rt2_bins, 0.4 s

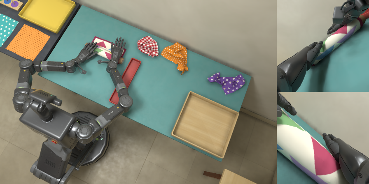R 739 -72 -2, 50 11 -86, 84 19 52, 30, tips 56 103 74, 27 143 97, 4 154 102, -17 145 98, -40 123 85. L 617 90 -1, 51 -10 -86, -84 17 -52, 29, tips 55 -104 74, 27 -143 96, 4 -153 102, -18 -145 98, -40 -123 85. Base. Camera 71 -559 1626, 25 11 -96, 43 -90 1

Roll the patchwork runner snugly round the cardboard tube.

0 128 128 128 128 128 128 181 124 129 127 128 128 128 128 128 128 128 128 128 128 128 128 127 128 122 128 128 128 175 128 128 128 128 128 128 128 128 128 128 128 128 128 128 128 128 128 128
